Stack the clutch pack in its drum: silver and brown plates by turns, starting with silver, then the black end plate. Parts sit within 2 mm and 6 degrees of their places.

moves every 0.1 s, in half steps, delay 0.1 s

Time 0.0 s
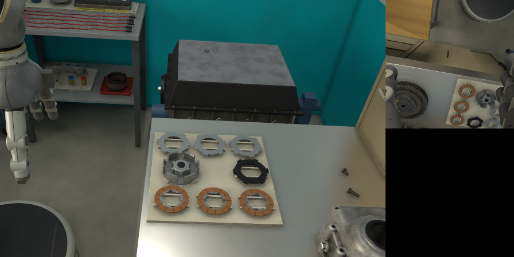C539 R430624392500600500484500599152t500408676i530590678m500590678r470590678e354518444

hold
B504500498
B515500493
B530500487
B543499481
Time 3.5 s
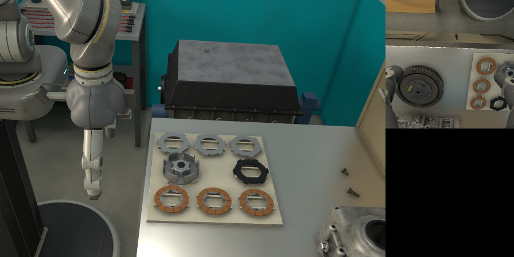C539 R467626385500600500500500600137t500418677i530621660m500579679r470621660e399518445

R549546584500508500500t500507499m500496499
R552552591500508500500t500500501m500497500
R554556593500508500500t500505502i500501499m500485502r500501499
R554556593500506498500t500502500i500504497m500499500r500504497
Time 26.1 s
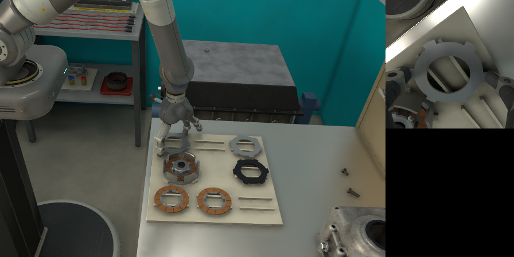C539 R499709495501600501559499581112t500430676i530608670m500565678r470608670e465550471

R498492500i500493504r500493504
R500476500
R500456500t500509500i500495502r500495502
R501448494500502500500
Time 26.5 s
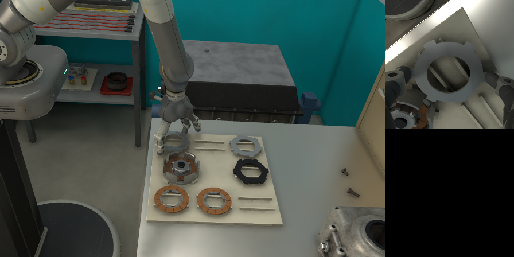C539 R499706496501600501559499581111t500430676i530601674m500564678r470601674e464549470

R503450486500506500500t500508501i500497501r500497501
R507462471500512500500i500496502m500487500r500496502
R514478446500520502500
R521490420502530502500
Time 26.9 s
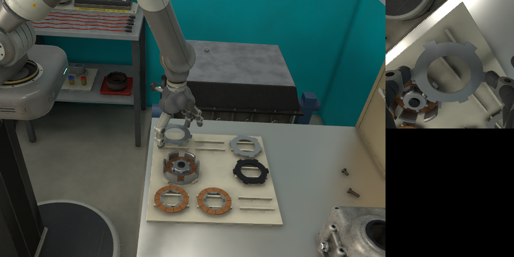C539 R500696491501600501564499577111t500430676i530596676m500564678r470596676e457542466

R524498403500538500500
R522504402500536500500
R519512418500530500500
R513518443500522500500
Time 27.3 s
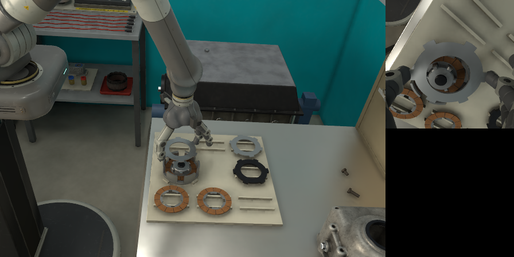C539 R505696470501600501582499557111t500430676i530594677m500564678r470594677e456542455

R507516471498512500500
R502510488498504500500
R500504498
R500500498
